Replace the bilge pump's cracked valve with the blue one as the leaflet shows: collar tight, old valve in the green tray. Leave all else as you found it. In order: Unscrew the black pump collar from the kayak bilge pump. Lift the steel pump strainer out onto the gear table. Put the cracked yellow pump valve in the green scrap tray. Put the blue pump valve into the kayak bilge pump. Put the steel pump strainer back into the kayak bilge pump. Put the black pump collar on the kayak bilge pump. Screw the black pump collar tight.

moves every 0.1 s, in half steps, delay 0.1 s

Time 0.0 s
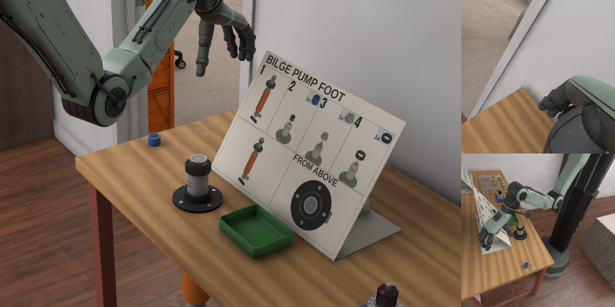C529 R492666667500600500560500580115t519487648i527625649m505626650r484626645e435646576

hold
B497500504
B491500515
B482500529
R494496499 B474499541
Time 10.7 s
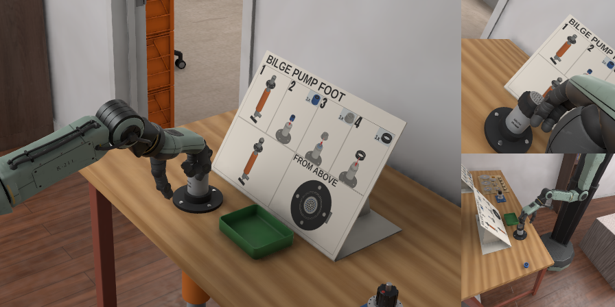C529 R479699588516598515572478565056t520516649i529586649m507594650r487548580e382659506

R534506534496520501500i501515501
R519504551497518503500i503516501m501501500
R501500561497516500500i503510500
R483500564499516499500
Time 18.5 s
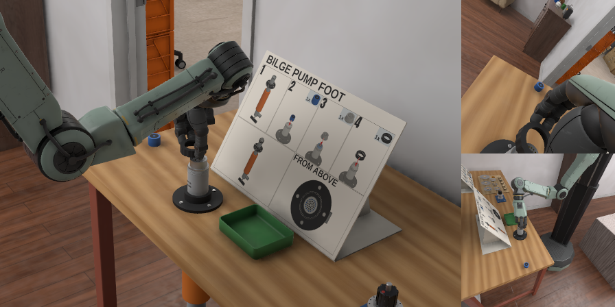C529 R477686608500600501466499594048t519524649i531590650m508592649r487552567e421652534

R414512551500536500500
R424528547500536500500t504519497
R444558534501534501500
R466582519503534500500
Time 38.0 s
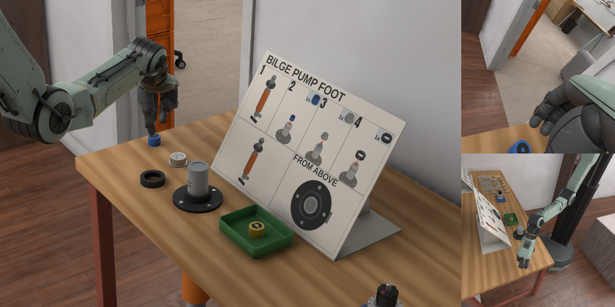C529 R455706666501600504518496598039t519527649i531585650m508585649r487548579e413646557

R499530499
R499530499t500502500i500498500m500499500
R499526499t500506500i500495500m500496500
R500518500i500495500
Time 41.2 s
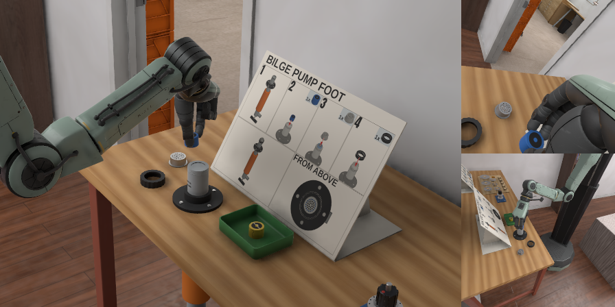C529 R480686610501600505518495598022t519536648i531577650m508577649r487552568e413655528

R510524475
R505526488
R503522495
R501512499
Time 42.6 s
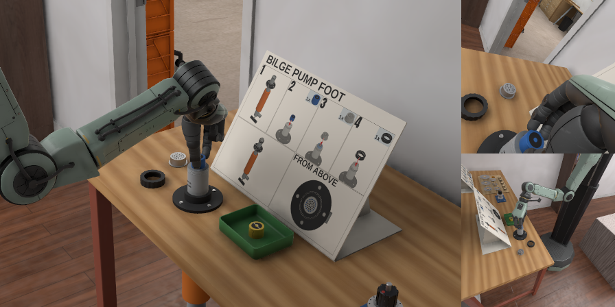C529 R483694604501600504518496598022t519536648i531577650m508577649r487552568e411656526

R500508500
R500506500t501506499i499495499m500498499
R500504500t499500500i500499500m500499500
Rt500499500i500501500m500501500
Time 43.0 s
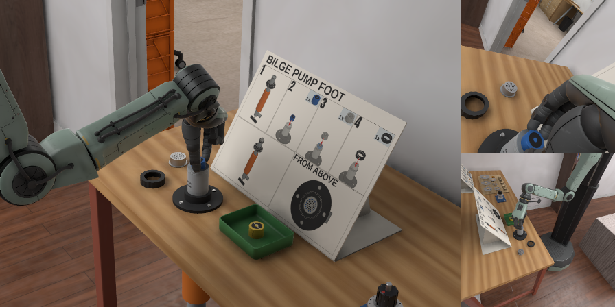C529 R483695605501600504518496598024t519534649i531578651m508577650r487552568e411656526

R500502500
Rt500500499i500501500m500501500
Rt500499500i500501500m500501500
Rt500495500i500506500m500505500r500500501
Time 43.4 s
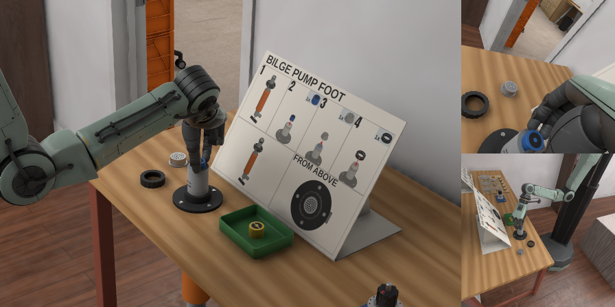C529 R483695605501600504518496598027t519533648i532579651m508578650r487552568e411656526

Rt500494500i499507499m500508500r500498505
Ri499505499m500505500r500497508
Rr500497508
Rr500499506
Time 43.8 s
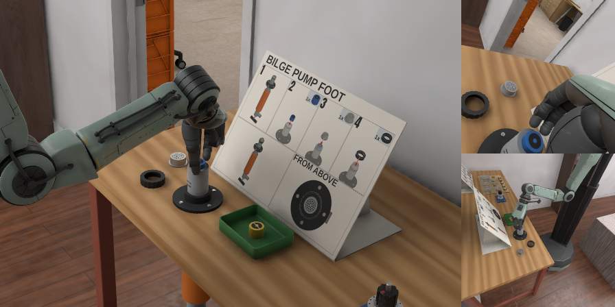C529 R483695605501600504518496598039t519528648i531585650m508585650r487549575e411656526

Ri500499500r500500504
R500492500
R500476500
R497462508
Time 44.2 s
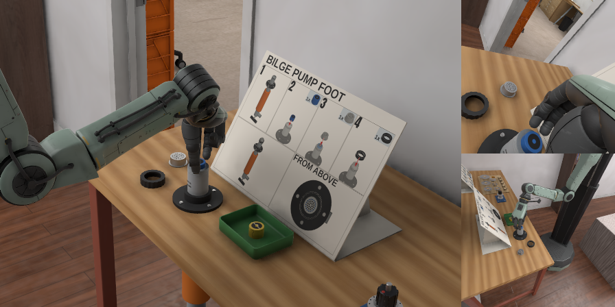C529 R483693604501600504518496598038t519527648i531585650m508585650r487549579e411656526

R492452526
R483458550t501496500i500504500m500504500
R473480578
R468496593
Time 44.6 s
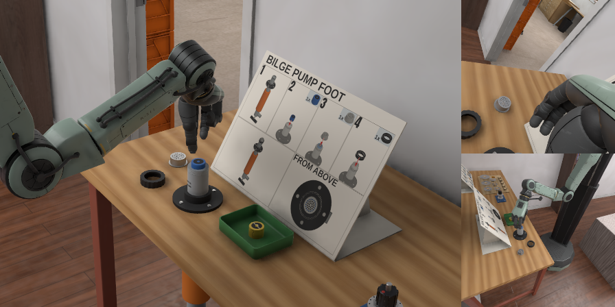C529 R479685615501600504518496598044t520525648i531588650m508588650r487549579e414655531

R465500596
R467506595
R467518592
R473540575
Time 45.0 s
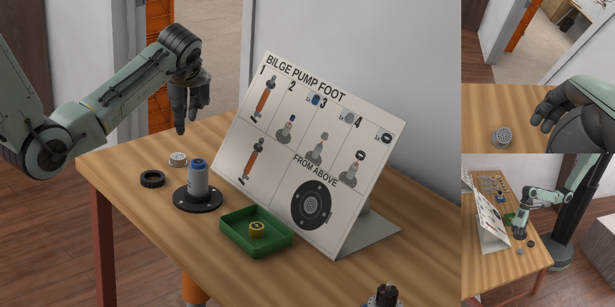C529 R472687636500600503518497598046t520523648i531588650m508589650r487549579e416652541

R483566547
R492576524
R497570508
R500554500
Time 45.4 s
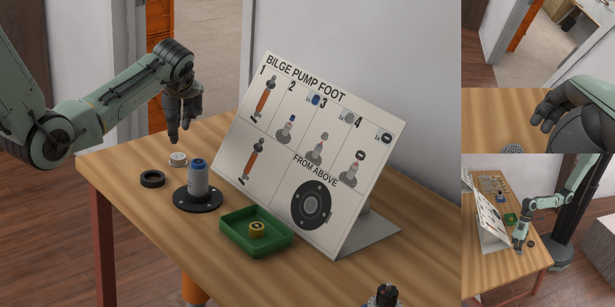C529 R469703643500600503517497598046t520523648i531589650m508589650r487549579e415651544

R500538497
R500522497
hold
hold
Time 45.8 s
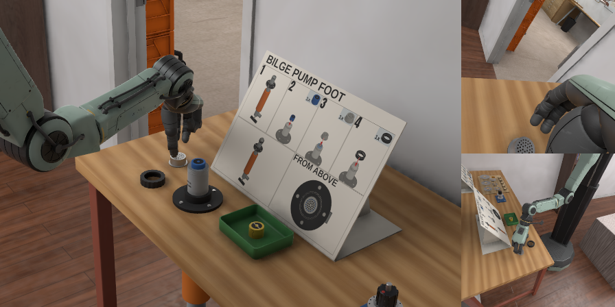C529 R469707643501600504518496598046t520523648i531589650m508589650r487549579e415651543

hold
R500512500
R501526501
R501532501
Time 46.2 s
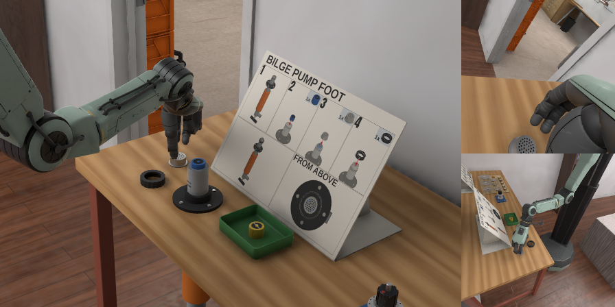C529 R470710643501600504518496598046t520523648i531589650m508589650r487549579e415651543

R501530501t500502500i500499500m500498500
R501524501t500505500i500496500m500495500
R500516500
R500508500t500504500i500496500m500495500
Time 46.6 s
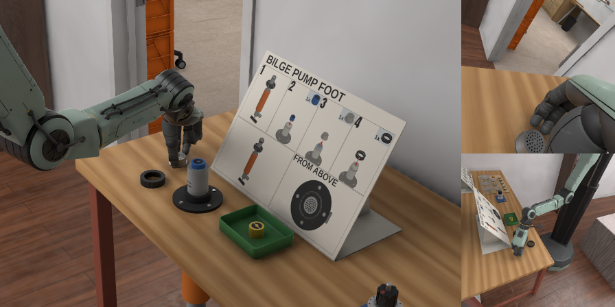C529 R470715643501600504518496598039t520527648i531585650m508585650r487549579e415651544

Rt500503500i500496500m500495500
Rt500503500i500496500m500495500
Rt499503500i500496500m500495500
Rt499499500i500496500m499500500
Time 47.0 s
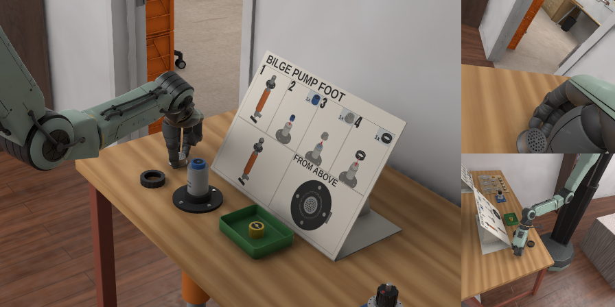C529 R470716643501600504518496598032t520530649i531581650m508580650r487549579e415651544

Ri500496500m500501500
Rt500503499i500501500m500498499
Rt501509499i500500499m500495499r500500498
R500498500i500499500r500500496
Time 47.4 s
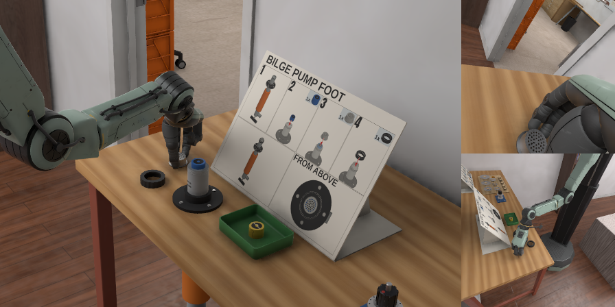C529 R470716643501600504518496598031t519530648i531580650m508579650r487549579e415651544

R500484500t501508499i499497500
R500468500t500508498i499496499m500495498r500500497
R500448500t500509498i499494499m500493498r500500497
R500432500t500510498r500500497
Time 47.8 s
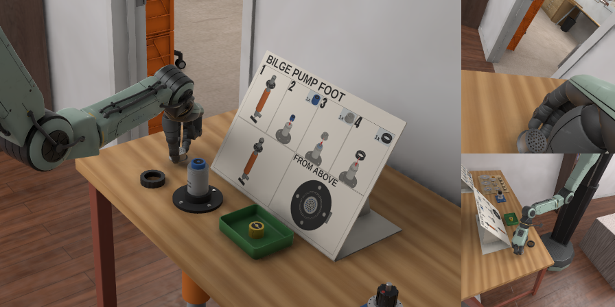C529 R470709643501600504518495598029t520531649i530580650m508579650r487549574e415651543

R500416497r500501497
R503408492t501512498m500493498r500501497
R512416468t501514497i500494498r500501497
R520434442r500501497
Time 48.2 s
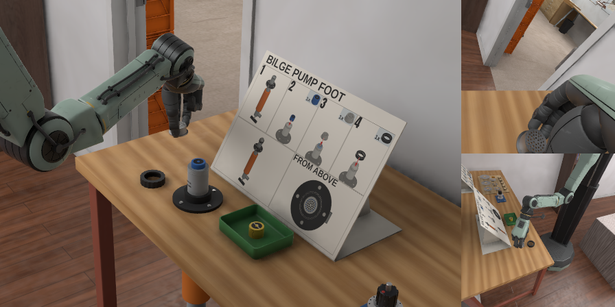C529 R471688639501600505518495598029t520531649i531579650m508578650r487550570e415651543

R527464419
R532486410
R532498407i499495499r500501499
R532502410
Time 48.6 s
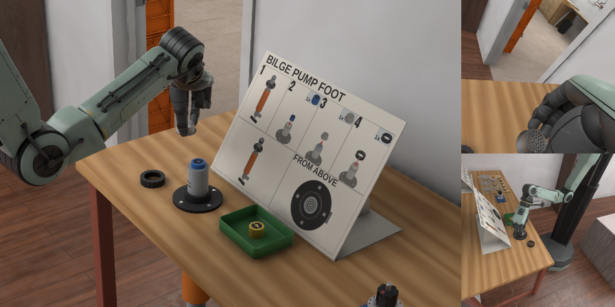C529 R477685621501600505518495598029t520531649i531579650m508578650r487551568e414654534

R527504422
R522506437
R515514454
R510522469
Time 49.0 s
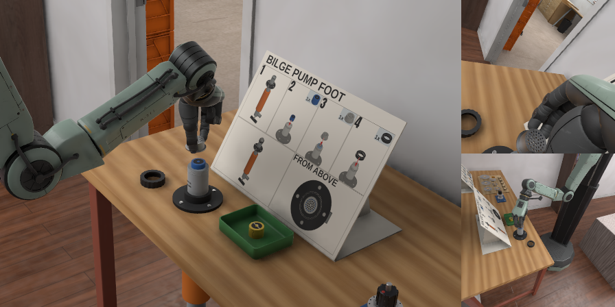C529 R482687606501600505518495598029t520531649i531579650m508579650r487551568e413656528

R505524485
R502520493
R500510497
R501502499
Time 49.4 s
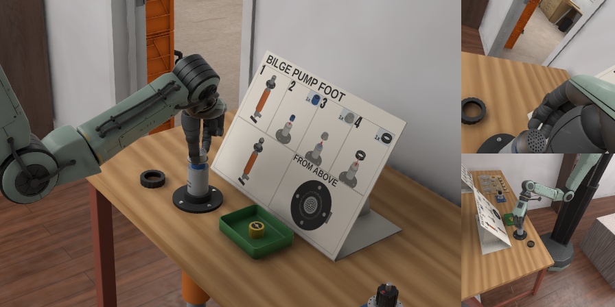C529 R483691605501600504518496598029t520531649i531579650m508579650r487551568e412656527

hold
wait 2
R501500501
R501502501
R500506500
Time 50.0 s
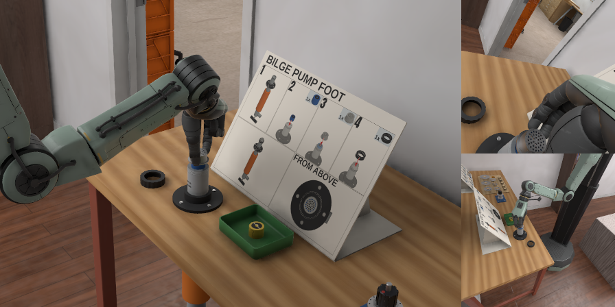C529 R483691605501600504518496598029t520531649i531579650m508579650r487551568e412656527

R499508501
R499510501
R500510500
R500510500
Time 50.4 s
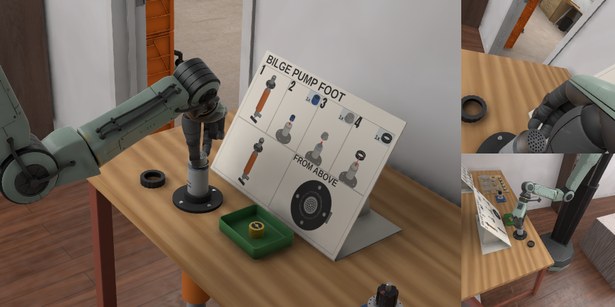C529 R483693605501600504518496598029t520531649i531579650m508579650r487551568e412656527

R500508500t501510498i499496499m500494498
R500506500t500503499i500499499m500498499
Rt500499500i500501500m500501500
hold
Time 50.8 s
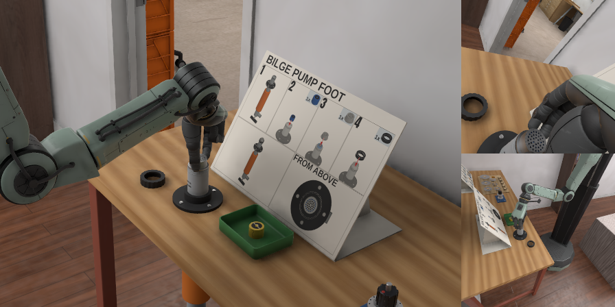C529 R483694605501600504518496598031t520530649i531580650m508579650r487551568e412656526

Ri500501500m500501500
Rt500499500i500501500m500501500
Rt500497500i500503500m500503500
Rt500493500i500506500m500509500r500499503
Rt500494500i500507500r500497507
Rt500497500m500505499r500497508
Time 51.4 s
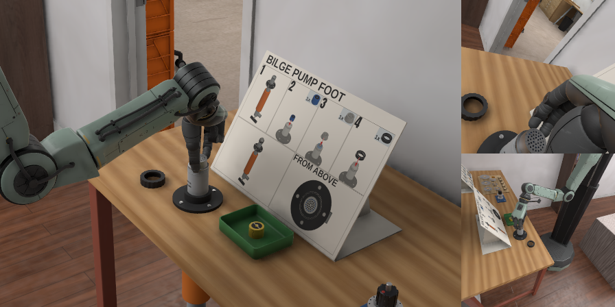C529 R483694605501600504518496598045t520523649i531586650m508588651r487550571e411656526

Rr500499507
Rt500501500r500500505
hold
R500498500r500500502
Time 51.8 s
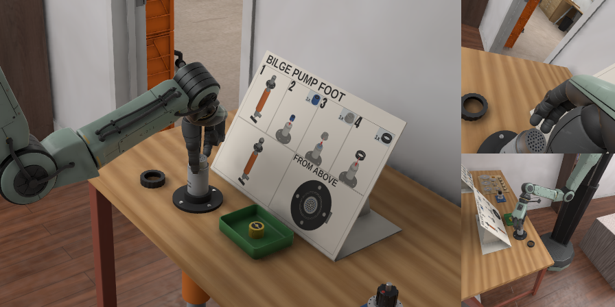C529 R483694605501600504518496598046t520523649i531589650m508589650r487548578e411656526

R500486500
R496470501500498500500
R481458512500496500500
R461458522499494501500t500498500i500502500m500501500
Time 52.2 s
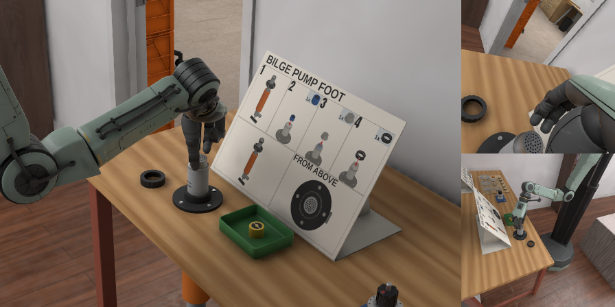C529 R482690606501600504517496599046t520524649i531589650m508589650r487548580e412656527

R437474538497490500500t500495500i500505500m500505500
R420494548497490500500t500491500i500508500m500508500
R414514551499490501500
R421530547499488501500
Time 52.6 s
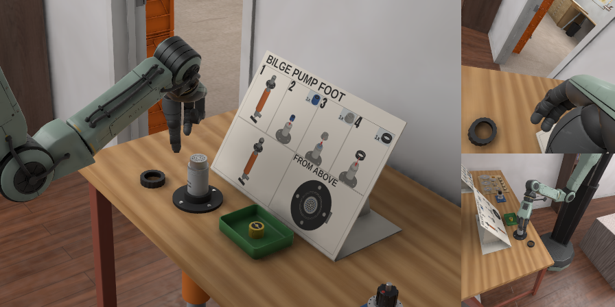C529 R467686614501600502510498599059t520517649i531595650m508595650r487549580e407657528

R443556532500488500500
R468576518501490501500
R485578508501492501500
R497566503500494500500
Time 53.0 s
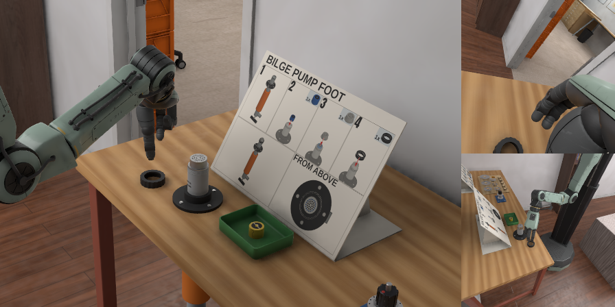C529 R456699621500600501502499600063t520515649i531597650m509597650r487549580e403657527

R501546499
R501526499
R501512499
hold
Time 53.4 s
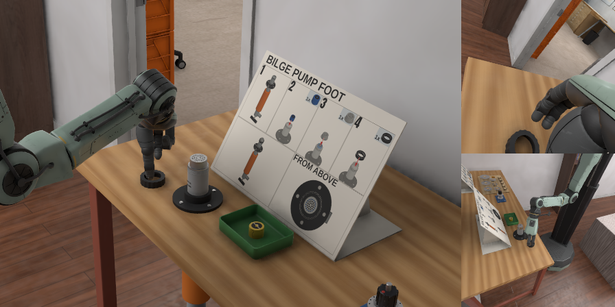C529 R456708621500600501500499600063t520515649i531597650m508597650r487549580e403658527

hold
hold
R500512503
R500524506
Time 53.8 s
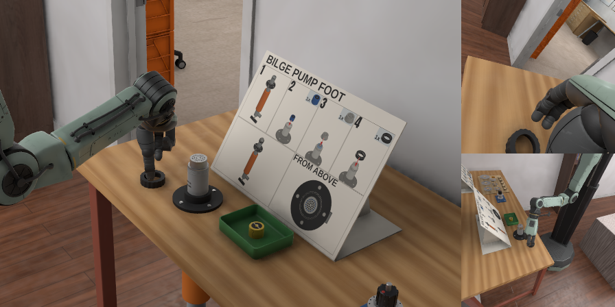C529 R457709621500600501500499600063t520515649i531597650m508597650r487549580e403658527

R501530504
R503532503t500504500i500498500m500498500
R501526501t500507500i500495500m500495500
R500516500
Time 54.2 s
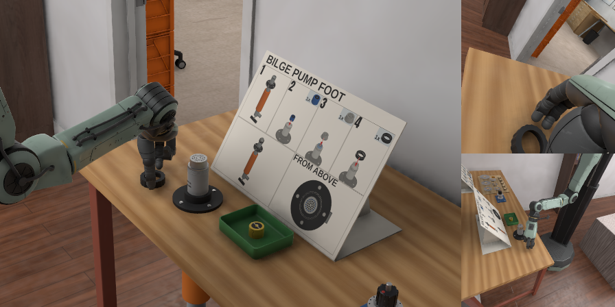C529 R457715622500600501500499600058t520518649i531595650m508595650r487549580e404657528

R499508499t500505500i500495500m500495500
Rt500504500i500495500m500495500
Rt500499500i499500500m500495500
Rt500503500i499499500m500499500
Rt501511498i499495499m500497499r500500497
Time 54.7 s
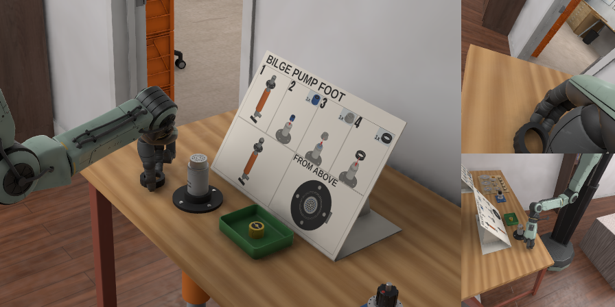C529 R457716622500600501500499600052t519520649i531591650m508590650r487549580e403657527

Rt501519497i499492499m499494498r500500496
R500498500i500492499m499493498
R500486503t501519497i499490499m500491498r500500497
R500468503r500500497
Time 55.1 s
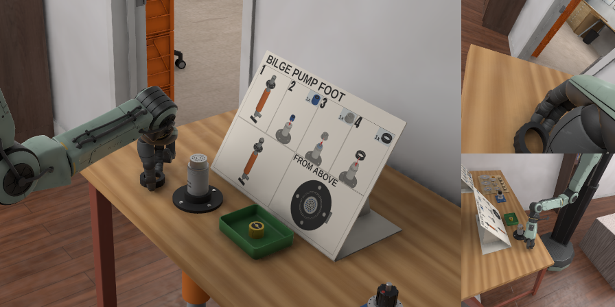C529 R457715622500600501500499600049t519523649i531591650m508590650r487549575e403657527

R500448500500498500500r500500497
R501430499500496500500r500501497
R501414499500494500500r500501497
R506406497499492501500
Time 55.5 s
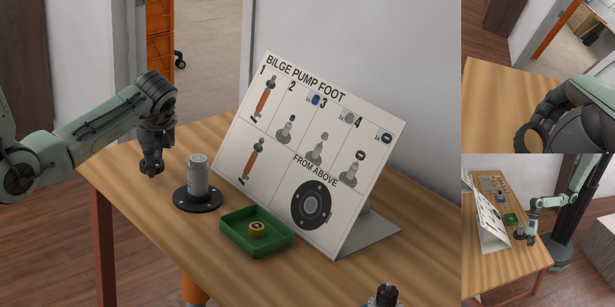C529 R457700622501600502497498600049t519523649i530590650m508590650r487549571e404657528

R525410486499490501500r500501497
R547426471500490503500
R567454458500490503500
R579480450499490501500r500501499
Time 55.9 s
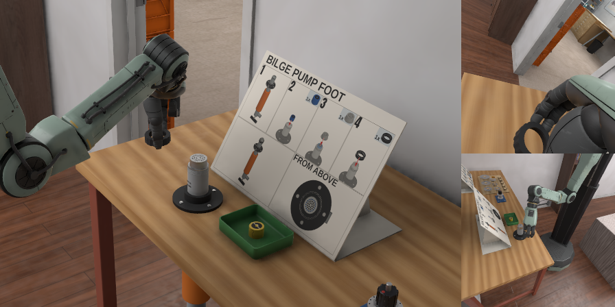C529 R466685616500600502490498599049t519523649i530590650m508590650r487550568e412655532

R576496453499492501500
R564504461500494500500
R545512470499496499500
R531520480499496499500
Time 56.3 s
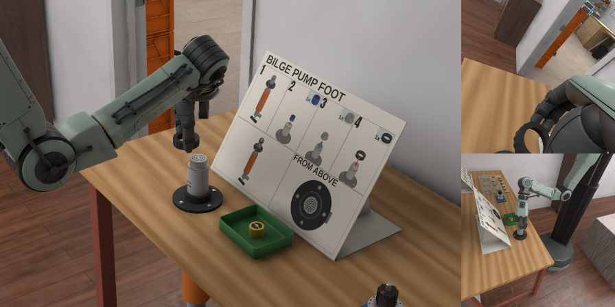C529 R479685608499600502485498599048t519523649i530590650m508590650r487551568e420653532

R519526488
R509530495499498499500
R503528497
R501522499
